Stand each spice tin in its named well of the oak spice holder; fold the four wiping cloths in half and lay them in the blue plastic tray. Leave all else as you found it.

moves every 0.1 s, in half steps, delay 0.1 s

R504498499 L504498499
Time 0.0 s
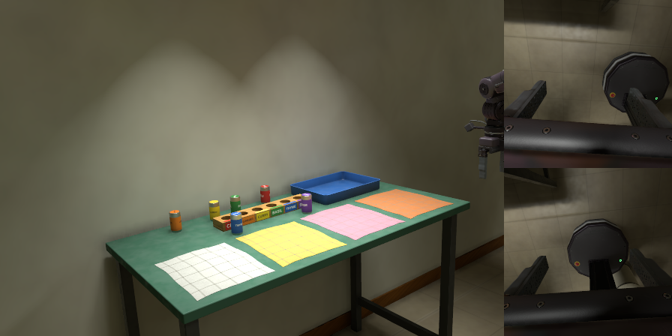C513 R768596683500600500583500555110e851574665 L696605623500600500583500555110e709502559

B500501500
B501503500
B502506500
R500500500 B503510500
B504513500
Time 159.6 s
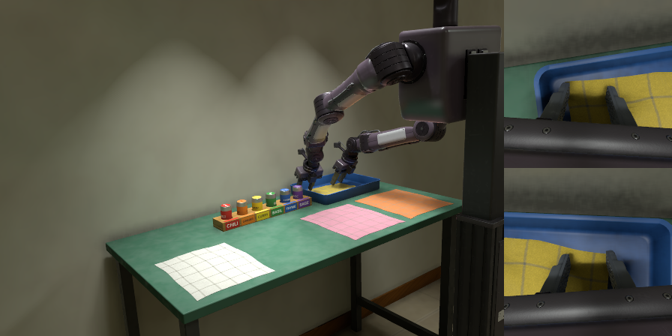C513 R588643762465586538574500568047e661571672 L549643739482586548594500535048e564543641

hold
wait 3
L502494494
hold
hold
hold
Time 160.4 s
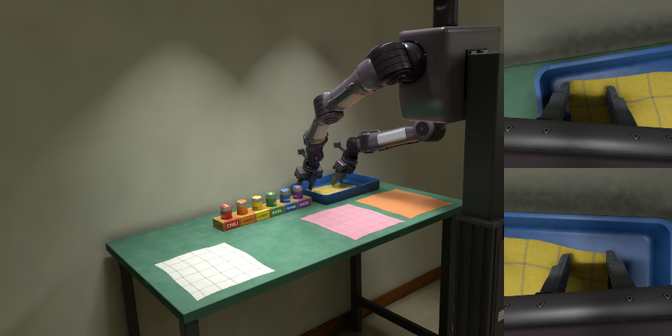C513 R588643762465586538574500568047e661571672 L549643739482586548594500535048e564543640

L502498494
R502500497 L502500494
R502502497 L502502494
L502504497
R501498498 L502504497
R501500498 L503504495500500500497
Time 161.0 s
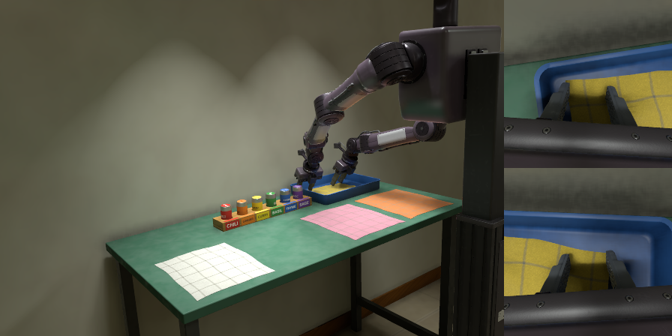C513 R588643762465586538574500568047e661571672 L549644739482586548594500535048e565543641

R501502498
R501502498
R501504498
hold
R501504498500500500495 L503504495500500500497
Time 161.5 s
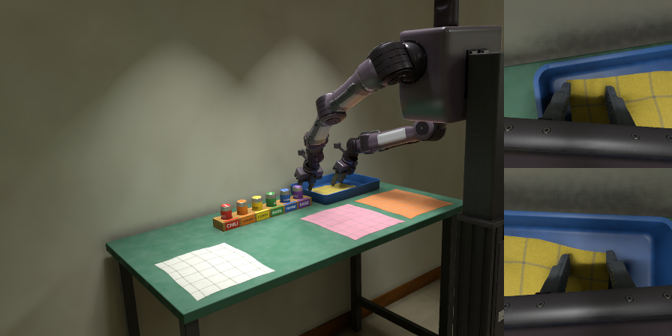C513 R588644762465586538574500568047e661571672 L549644739482586549594500535045e566544641

R499504497
R499504494500500500490 L506504494498500499496
R497502493 L508504496
R501504496498500499497 L508504496500500500496
R499504494 L508504496
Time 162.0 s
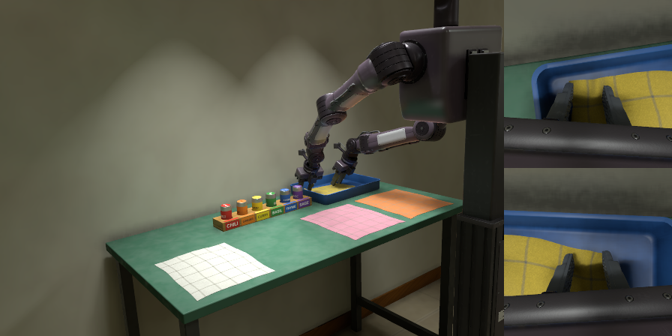C513 R588644762465586538574500568035e661571672 L550644739481585549594500535035e566544641

R499504494500500500496 L506502494498500499495
R497504493 L508504496
R497504493500500500495 L507504497500500500496
R497504493 L508502496
R497504493498500499496 L508504496498500499495
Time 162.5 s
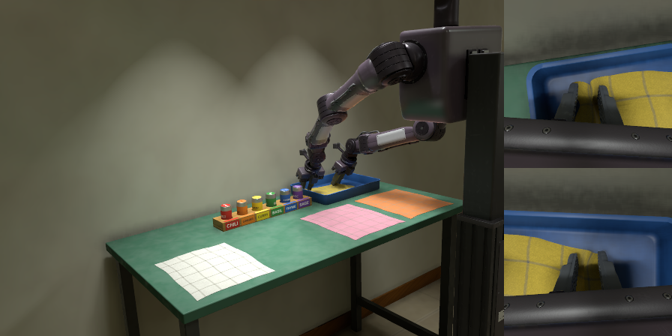C513 R587644761465585539574500568026e660571672 L551644740481585549594501535026e566544641

R498504492
R500506493500500500495 L508504496498500499496
R497504493 L508504496
R497504493498500499496 L506504494500500500496
R497506493 L508504496
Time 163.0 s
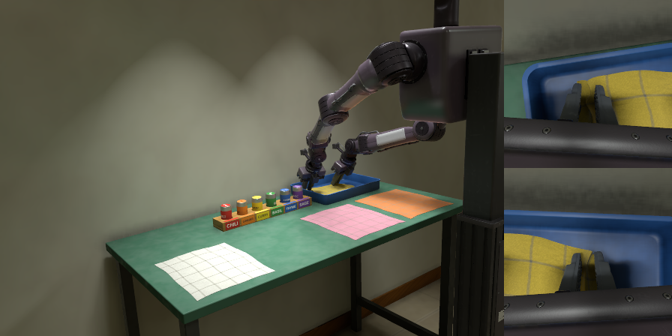C513 R586644760465585539574500567013e660571671 L552644740481585549594500535014e568544642

R500504493498500499497 L506504494498500499496
R498504492 L508504496
R497504493500500500497 L506504494500500500497
R497506493 L508504496
R500506493498500499495 L506504494
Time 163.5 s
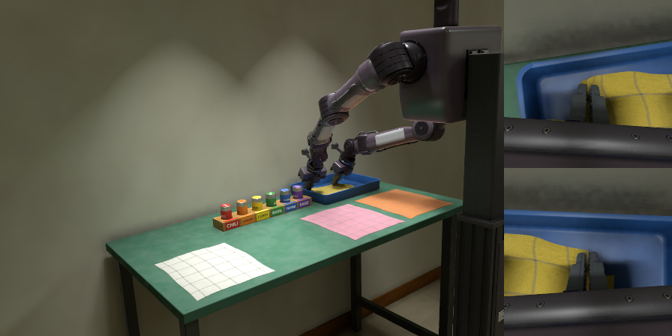C513 R585644760465585539574499567005e660571671 L553644741481585549594500535005e568544642

R498504492
L506502494498500499495
hold
hold
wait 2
R503500495 L503498492
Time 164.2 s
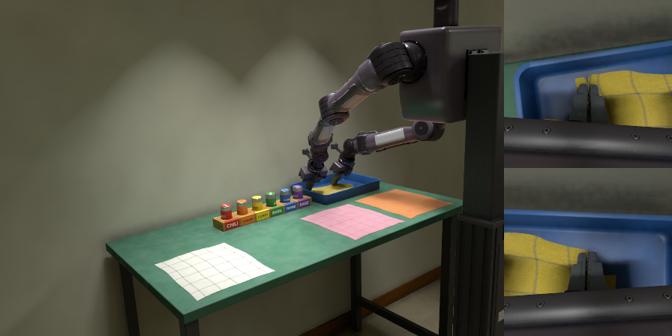C513 R585644759465586538574500567002e659571671 L554644741482585549594500535002e568544642

R503492495e507504504 L504490491
R503478492e513508502 L504476491
R506466492e511506498 L506464492
R506458492e508502496 L507458490
R506460492 L505458489
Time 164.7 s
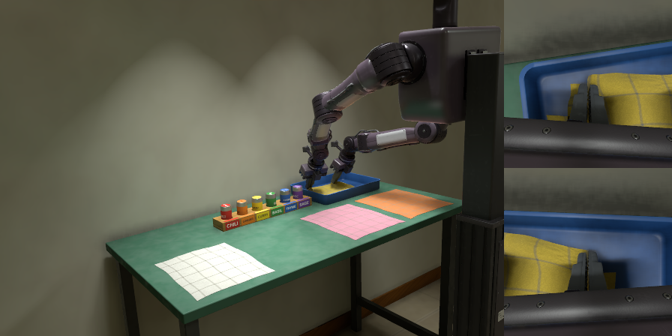C513 R585639758466586538574500567002e663573669 L555639740482586548594500535002e560540639

R506460492 L506460487
R508464488e512508496 L510464485
R510464485e521510497 L511464483
R512464482e518508495 L512464482
R514464483e513506492 L513464480
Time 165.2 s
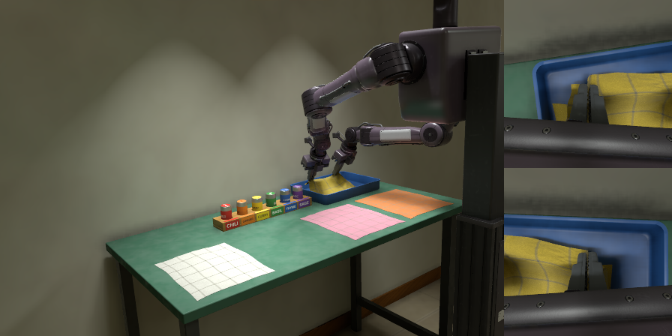C513 R587629755466586538574499567002e668576666 L557628736482586548594500535002e551535635

R513466480e511506491 L515468478
R515470478 L514470476
R517474475 L517472475
R520476475 L519476472
R521478473 L520478470
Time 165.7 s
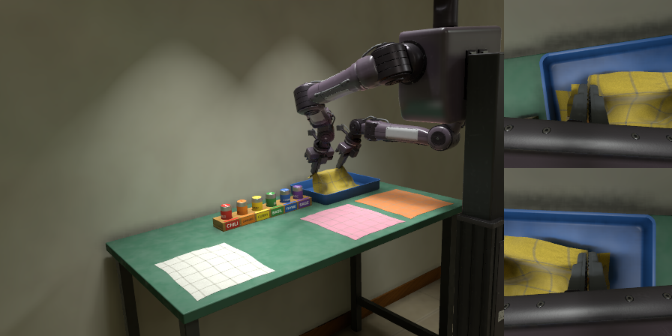C513 R591620749466586538574500567002e673579662 L561620730482586548594500535002e545533630

R519478472 L519478472e486488488
R519478472 L517480471
R520482470 L521482468
R521486468 L522486467
R521488468 L522490467
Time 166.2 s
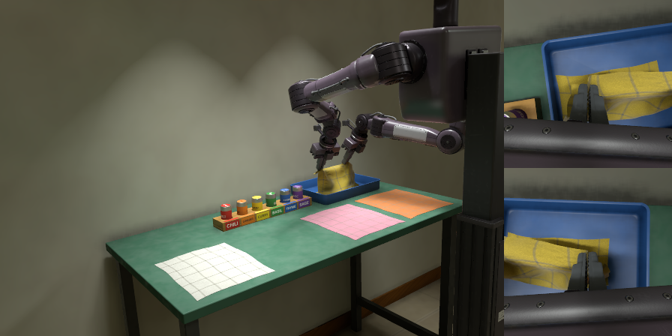C513 R596615742466586538574500568002e680581657 L566615722482586548594500535002e541531626

R522490467 L522492467
R522494467 L522494467
R523498470 L522498467e494500491
R520506470 L521508468e497504493
R519514472 L519516472e497506493
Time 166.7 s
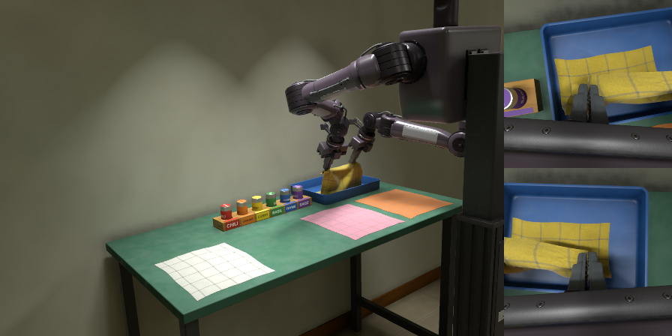C513 R602614732466586538574500567002e687583651 L572614713482586548594500535002e539531622

R518518476 L517518475
R515516478 L515516478
R510512485 L510512485
R507508490 L507508490
hold
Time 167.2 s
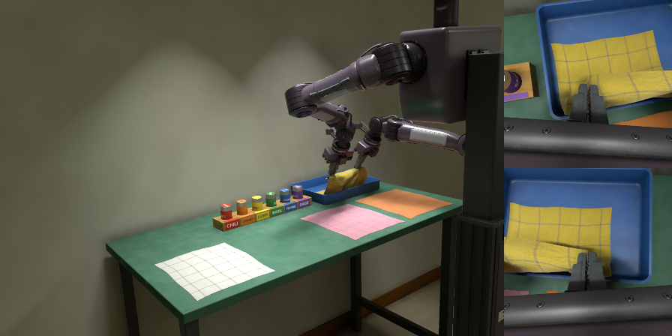C513 R605618728466586538574500567002e691583647 L575618708482586548594500535002e539533620

hold
hold
hold
hold
L502500501
hold
